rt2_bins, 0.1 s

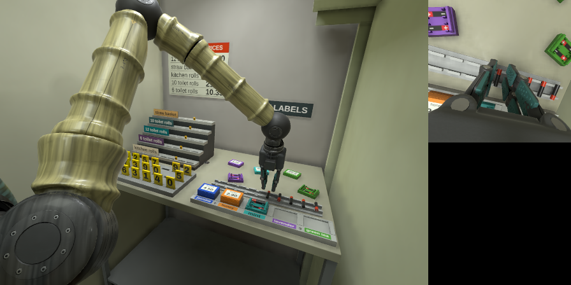R 348 -747 900, 20 -16 -97, -63 -78 0, 22. Camera -212 -368 1249, 92 -26 -30, -26 -96 4

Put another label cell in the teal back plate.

0 128 127 123 128 128 128 204
